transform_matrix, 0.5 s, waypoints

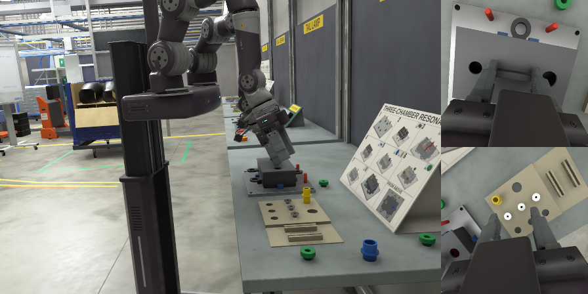R 403 -265 172, 40 -9 -91, -20 -98 1, 50. L 352 0 88, 39 8 -92, 22 -98 0, 54. Base. Camera 443 -1249 410, -22 95 -21, 98 21 -7
right matrix: 0.892 -0.205 0.403 0.403 -0.183 -0.979 -0.092 -0.265 0.413 0.008 -0.910 0.172; gripper: 0.050
left matrix: 0.897 0.216 0.386 0.352 0.199 -0.976 0.084 0.000 0.395 0.002 -0.919 0.088; gripper: 0.054
base: 0.000 0.000 0.000

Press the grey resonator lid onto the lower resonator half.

right matrix: 0.893 -0.205 0.401 0.406 -0.183 -0.979 -0.093 -0.265 0.411 0.009 -0.912 0.171
left matrix: 0.900 0.212 0.380 0.353 0.194 -0.977 0.085 0.000 0.389 -0.002 -0.921 0.092; gripper: 0.044
